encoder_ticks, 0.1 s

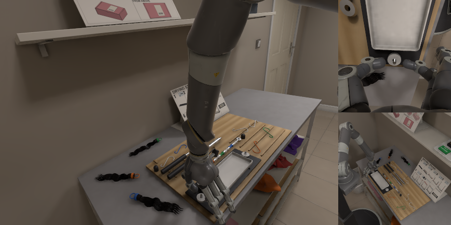R joints -40 67 -25 111 75 27 141, 492 124 38, 1 0 -100, -94 33 0, 38, tips 0 -32 158, 30 103 172, 0 29 159, -30 104 172. Torso joints 991. Base. Camera 314 541 588, 49 -76 -42, -86 -49 -12
1594,2815,1758,3307,2897,2359,3653,38,0,-32,158,30,103,172,0,29,159,-30,104,172,991,0,0,2048

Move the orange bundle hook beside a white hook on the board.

1584,2793,1745,3324,2875,2370,3667,42,0,-35,159,30,121,160,0,31,160,-30,120,161,991,0,0,2048
